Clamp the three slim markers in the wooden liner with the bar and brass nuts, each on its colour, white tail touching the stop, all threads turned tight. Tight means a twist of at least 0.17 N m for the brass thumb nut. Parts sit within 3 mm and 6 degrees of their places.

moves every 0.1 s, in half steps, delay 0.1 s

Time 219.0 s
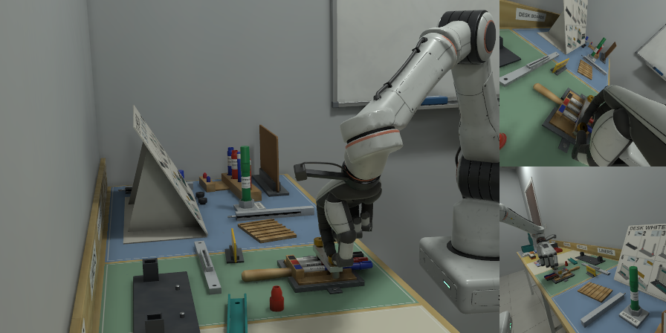C512 R535611545500600500488500599006t524546654i526585656m509562597r486557587l470557578e606511589

R502498501500512500500m501500496r500501496l500501497
R502498501500512500500m501500496r499501496l500501497
R504498502500512500500m500501496r499501497l500501497
R504500502500512500500
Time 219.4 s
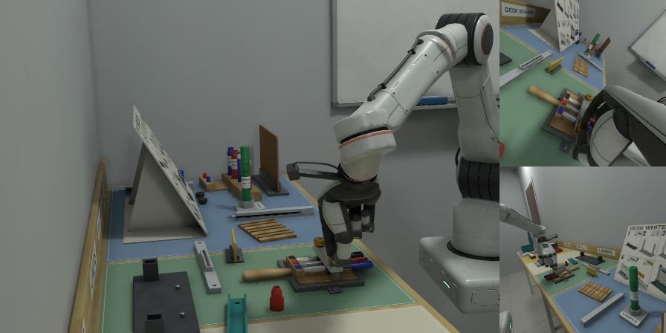C512 R535611545500600500497500600006t523546654i526586656m510562592r486558582l470558574e604512588

R502500501498508499500m500502498r500502498l500501498
R502500501498506499500
hold
R502498501500500500500t505517493m500500499r499502499
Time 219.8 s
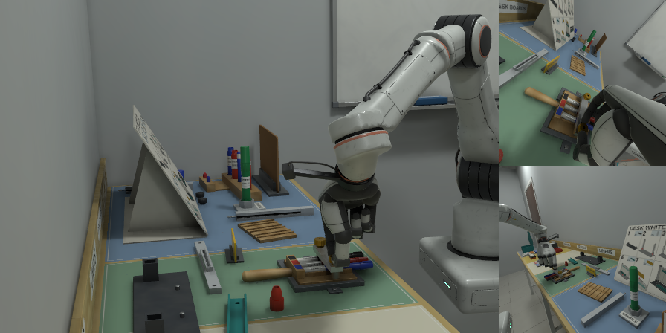C512 R535611545500600500502500600007t522546654i526586656m509564590r486560580l469559572e603513587

hold
hold
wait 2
R502498501498504499500
R502498501498508499500
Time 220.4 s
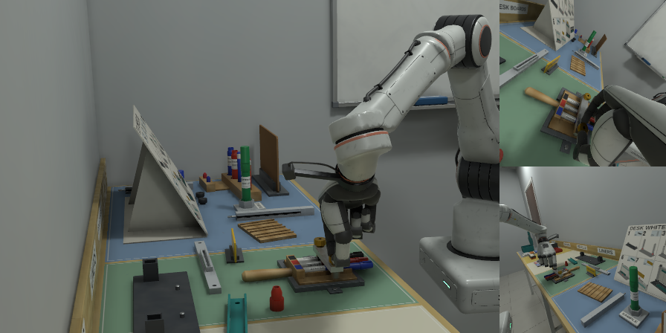C512 R535611545500600500502500600007t522546654i526586656m509564589r485561579l469559572e603513587

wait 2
Rt505513495i502486494
Rt502504498i501495498
Rt500499500i500501500
Rt500499500
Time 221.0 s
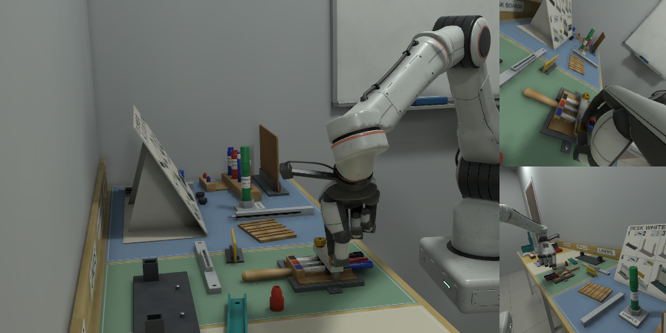C512 R535611545500600500504500600008t522546654i526586657m509564589r485561579l469559572e602513587

Rt500498500i499502500
Rt500498500i499502500
Rt500494501i499506499m500499503r500499502l500499502
Rt501494500i499508499m500499508
Rt502496500i499506500m500497510r500497508l500499506
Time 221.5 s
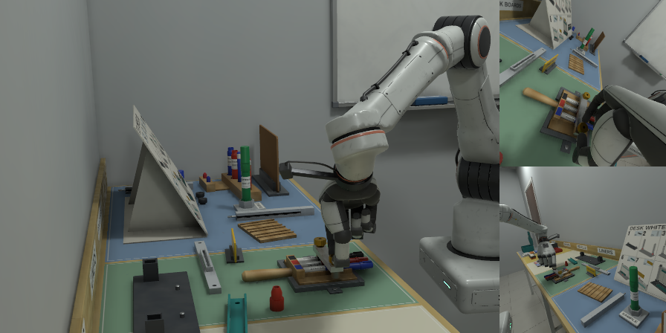C512 R535611545500600500505500600016t521541654i524592656m509563591r485560581l468559573e602514587

Rm500499510r500498505l501497509
R501498503i500500501m499500508r501496506
R501490503r501498505l501500504
R501480503t501500501m500501503l501500503
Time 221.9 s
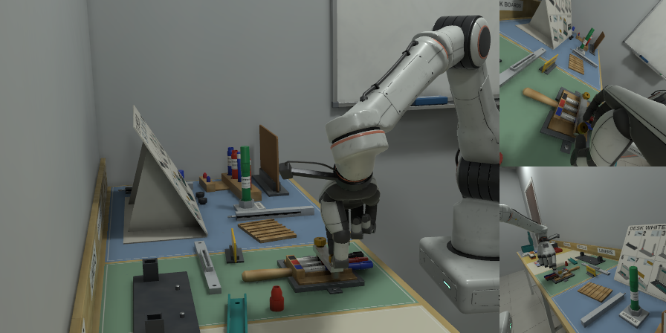C512 R535611545500600500505500600020t523538654i524596657m509561604r486556589l469556582e602513587

R503462504r500500503
R503446504m500500501r499501502
R509432505r499501502
R515424510
